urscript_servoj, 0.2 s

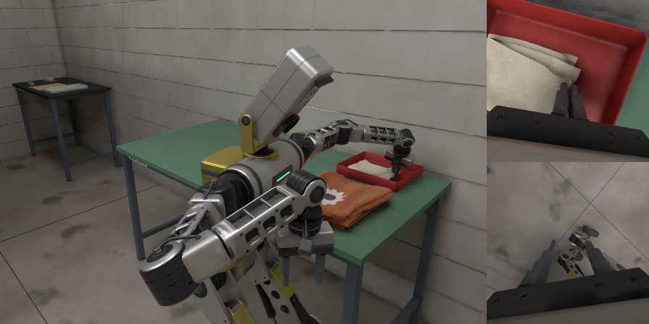R joints 95 71 -69 132 -70 108 -66, 297 -260 987, 0 0 -100, -76 -64 0, 59. L joints 59 86 -70 48 69 -74 49, 258 799 837, -18 42 -89, 97 -9 -23, 5. Torso joints 329. Base. Camera 563 -862 1506, -52 77 -36, 83 55 -2
servoj([1.6659, 1.2382, -1.2000, 2.3025, -1.2260, 1.8872, -1.1451]) # right
rq_move(117) # right
servoj([1.0334, 1.5052, -1.2250, 0.8396, 1.2069, -1.2988, 0.8523]) # left
rq_move(243) # left
set_torso([0.329])
set_base([0.000, 0.000, 0.0000])

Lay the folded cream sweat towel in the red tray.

servoj([1.6658, 1.2372, -1.2005, 2.3018, -1.2265, 1.8871, -1.1451]) # right
servoj([1.0500, 1.4830, -1.2126, 0.7887, 1.1878, -1.2994, 0.8329]) # left
rq_move(255) # left
set_base([0.000, 0.000, -0.0004])
